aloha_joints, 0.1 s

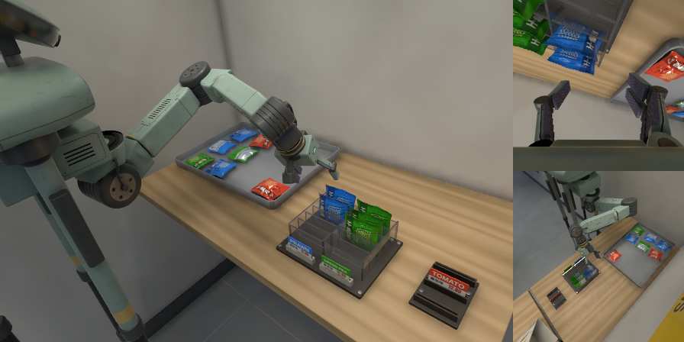R joints -10 112 81 117 99 98 54, 610 -329 968, 55 0 -83, -27 95 -18, 92. Torso joints 617. Base. Camera 41 -764 1438, 55 65 -53, 70 -70 -12
[-0.173, 1.947, 1.413, 2.048, 1.721, 1.717, 0.946, 0.77, 0.617, 0.000, 0.000, 0.000]

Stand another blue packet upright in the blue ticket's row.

[-0.266, 1.903, 1.364, 2.044, 1.673, 1.718, 0.708, 0.77, 0.617, 0.000, 0.000, 0.000]
